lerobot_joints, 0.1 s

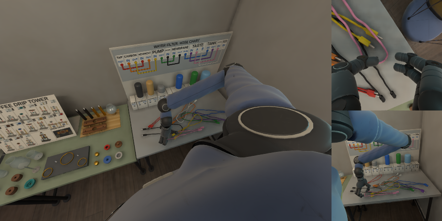R joints 60 56 -99 126 -71 -34 35, 444 -279 39, 0 0 -100, -52 85 -1, 36, tips 0 -30 158, 15 28 160, -15 28 160. Torso joints 876. Base. Head -34 52. Camera 118 -51 904, 51 -35 -79, -57 -82 0
{"j1.pos": 59.7, "j2.pos": 55.9, "j3.pos": -99.1, "j4.pos": 126.3, "j5.pos": -71.1, "j6.pos": -34.2, "j7.pos": 34.9, "grip.pos": 23, "thumb_x.pos": 0.0, "thumb_y.pos": -30.0, "thumb_z.pos": 158.3, "index_x.pos": 15.2, "index_y.pos": 28.2, "index_z.pos": 160.2, "middle_x.pos": -15.2, "middle_y.pos": 28.2, "middle_z.pos": 160.1, "t1.pos": 875.5, "forward.pos": 0.0, "left.pos": 0.0, "turn_left.pos": 0.0, "pan.pos": -34.4, "tilt.pos": 51.6}

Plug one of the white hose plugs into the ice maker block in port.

{"j1.pos": 61.2, "j2.pos": 56.5, "j3.pos": -98.3, "j4.pos": 127.8, "j5.pos": -73.3, "j6.pos": -32.6, "j7.pos": 36.5, "grip.pos": 23, "thumb_x.pos": 0.0, "thumb_y.pos": -30.0, "thumb_z.pos": 158.2, "index_x.pos": 15.2, "index_y.pos": 28.3, "index_z.pos": 160.1, "middle_x.pos": -15.2, "middle_y.pos": 28.3, "middle_z.pos": 160.0, "t1.pos": 875.5, "forward.pos": 0.0, "left.pos": 0.0, "turn_left.pos": 0.0, "pan.pos": -34.4, "tilt.pos": 51.6}
